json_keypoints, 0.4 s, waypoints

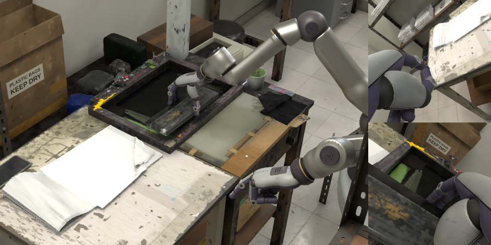R 616 -436 92, 4 4 -100, 75 -66 0, 90, tips 16 -3 137, 27 104 139, 6 105 138, -17 105 134. L 478 229 256, 17 8 -98, -93 35 -13, 0, tips 36 -86 104, 29 -124 133, 5 -28 83, -11 -25 77. Camera 771 1292 1321, -7 -80 -60, -100 6 4
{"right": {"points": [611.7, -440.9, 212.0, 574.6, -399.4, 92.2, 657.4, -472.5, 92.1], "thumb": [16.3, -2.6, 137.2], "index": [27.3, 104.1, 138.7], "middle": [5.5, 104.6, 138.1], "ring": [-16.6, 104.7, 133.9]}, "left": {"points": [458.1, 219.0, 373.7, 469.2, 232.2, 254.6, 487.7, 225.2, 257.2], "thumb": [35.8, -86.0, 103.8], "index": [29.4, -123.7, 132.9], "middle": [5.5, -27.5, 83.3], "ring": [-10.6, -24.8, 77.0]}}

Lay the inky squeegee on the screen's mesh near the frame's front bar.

{"right": {"points": [587.6, -540.1, 200.0, 554.9, -504.8, 80.1, 629.0, -565.7, 80.3], "thumb": [16.6, 26.3, 138.1], "index": [26.4, 88.3, 139.7], "middle": [5.5, 94.8, 138.0], "ring": [-16.6, 98.8, 134.7]}, "left": {"points": [458.0, 218.7, 373.8, 469.1, 232.1, 254.7, 487.6, 225.1, 257.3], "thumb": [36.6, -85.9, 103.8], "index": [29.3, -123.1, 133.2], "middle": [5.5, -27.2, 83.5], "ring": [-10.5, -24.8, 76.9]}}
